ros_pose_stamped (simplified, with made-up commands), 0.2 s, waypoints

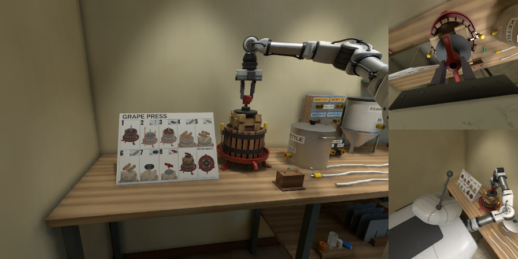R 764 155 339, 1 0 -100, -11 -99 0, 34. Base. Camera -55 523 407, 96 -14 -26, -14 -99 1
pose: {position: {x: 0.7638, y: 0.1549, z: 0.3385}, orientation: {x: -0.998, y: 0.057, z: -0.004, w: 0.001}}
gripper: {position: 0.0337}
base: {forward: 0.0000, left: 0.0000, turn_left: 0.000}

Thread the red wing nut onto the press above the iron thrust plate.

pose: {position: {x: 0.7629, y: 0.1545, z: 0.3375}, orientation: {x: -0.999, y: 0.053, z: -0.004, w: 0.001}}
gripper: {position: 0.0487}
